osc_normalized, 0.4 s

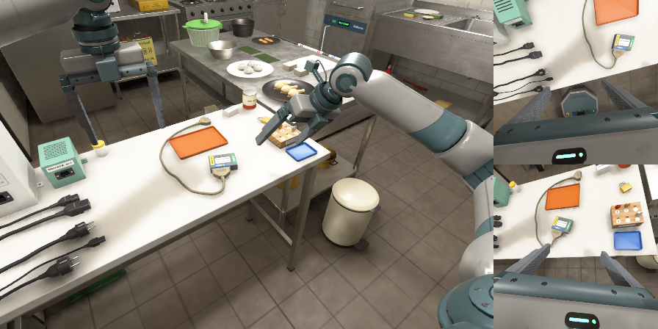R 627 -403 162, 49 26 -84, -2 -95 -30, 127. L 676 -37 276, 0 0 -100, 0 -100 0, 128. Camera 131 -42 587, 68 -35 -65, -46 -89 0

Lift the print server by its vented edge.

[0.410, 0.269, -0.109, -0.164, 0.156, -0.135, -0.81, 0.003, 0.001, -0.002, 0.000, 0.000, 0.000, -1.00]
